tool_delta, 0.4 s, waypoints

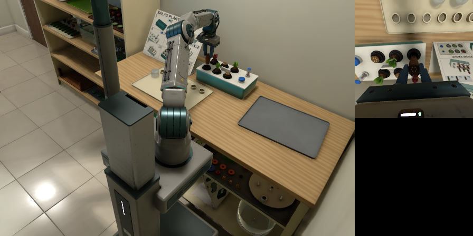R 203 735 1406, 8 99 11, -81 0 59, 28. Base. Camera 906, 2 66 75, 100 -4 0

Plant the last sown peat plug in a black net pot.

R502501511500500500494 B500500500
